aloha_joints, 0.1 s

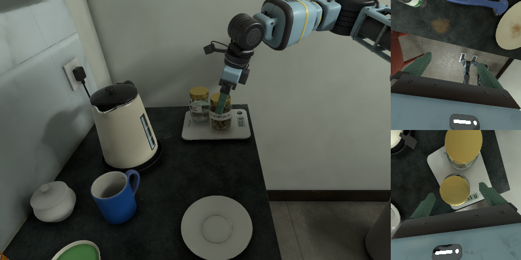R joints -11 105 45 105 91 -75 40, 514 -474 119, 27 -6 -96, -22 -98 0, 105. L joints 13 128 33 109 126 -86 36, 439 346 240, 0 0 -100, 0 -100 0, 110. Torso joints 326. Camera 530 163 480, 10 -80 -59, -99 -6 -8
[0.220, 2.228, 0.581, 1.910, 2.195, -1.497, 0.620, 1.00, -0.183, 1.839, 0.786, 1.831, 1.587, -1.315, 0.694, 0.95, 0.326]

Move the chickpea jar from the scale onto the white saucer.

[0.221, 2.228, 0.581, 1.910, 2.195, -1.497, 0.621, 1.00, -0.243, 1.854, 0.756, 1.814, 1.561, -1.222, 0.701, 0.80, 0.326]
